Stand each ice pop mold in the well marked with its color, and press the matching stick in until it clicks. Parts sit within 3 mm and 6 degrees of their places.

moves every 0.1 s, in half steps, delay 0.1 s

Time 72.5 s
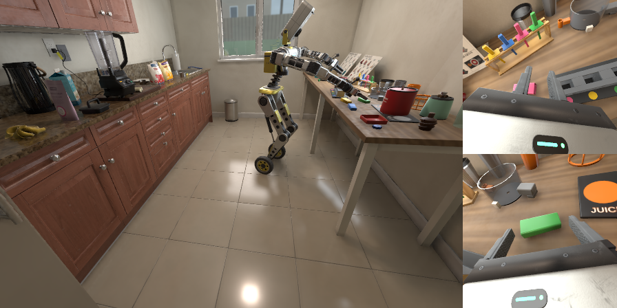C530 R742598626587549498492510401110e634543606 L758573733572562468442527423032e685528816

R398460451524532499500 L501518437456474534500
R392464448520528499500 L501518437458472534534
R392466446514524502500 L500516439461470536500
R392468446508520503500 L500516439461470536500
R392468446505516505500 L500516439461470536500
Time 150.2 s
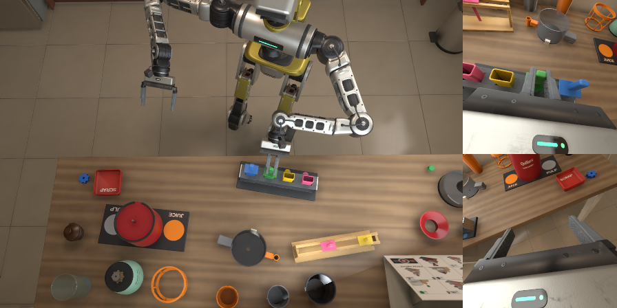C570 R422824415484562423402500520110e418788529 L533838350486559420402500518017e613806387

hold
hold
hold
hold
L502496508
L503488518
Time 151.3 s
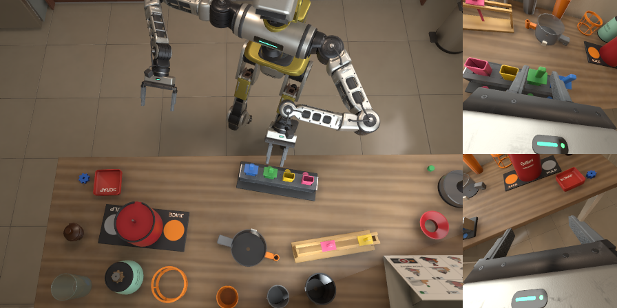C570 R421825415484561423402500520110e418788529 L539826354477557421403486518044e627800392

L567468405505496524500
L569484400503492514500
L572500398504488506500
L572512398502484496500
L572524398501482488500
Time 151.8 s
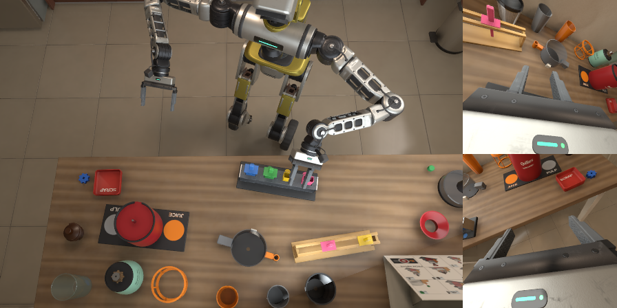C570 R422824415484562423402500520110e418788529 L559821327474557422405470510044e638796400

L569536400501482480500
L569544402503480474500
L567542405505480472500
L563538415507480472500
L547530436507484478500e454500469
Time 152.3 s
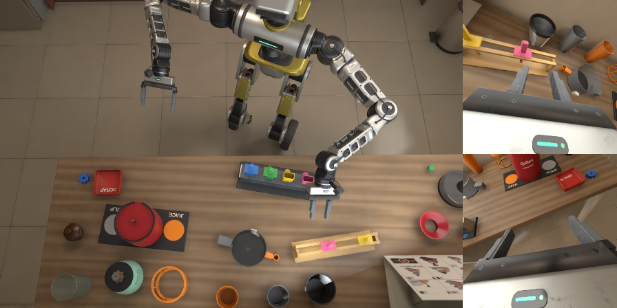C570 R422824415484562423402500520110e418788529 L580831298503563422401492490044e628798393

L528518459505490484500
L513506481
L504502494500498496500
hold
hold
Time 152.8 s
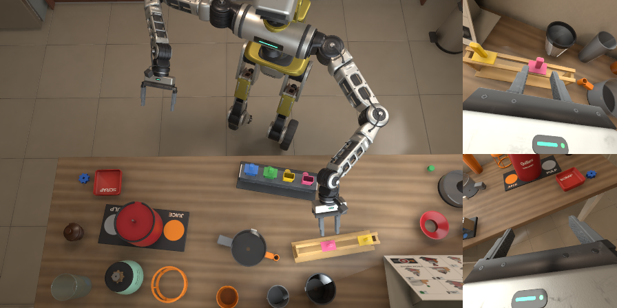C570 R422824415484562423402500520110e418788529 L584834292511564424401500486044e624798390

hold
hold
L500506492
L503514482
L506526468
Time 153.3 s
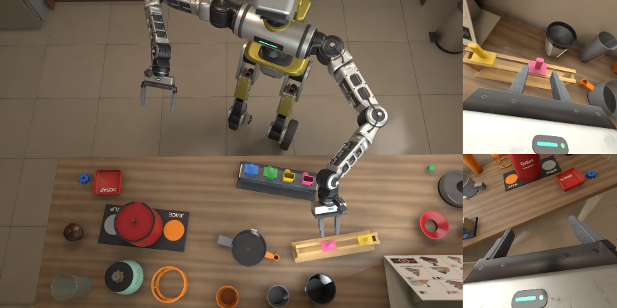C570 R422824415484562423402500520110e418788529 L584836290511564424401500485044e622798389

L506534458
L506534456
L506530462
L503520474
L503510486
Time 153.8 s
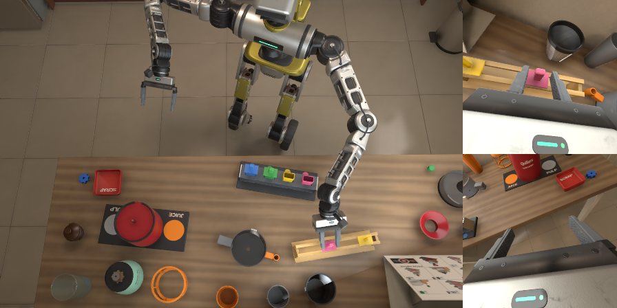C570 R422824415484562423402500520110e418788529 L586843280511564424401500485044e613801386

L500504494
hold
hold
L500500502500500500464
hold
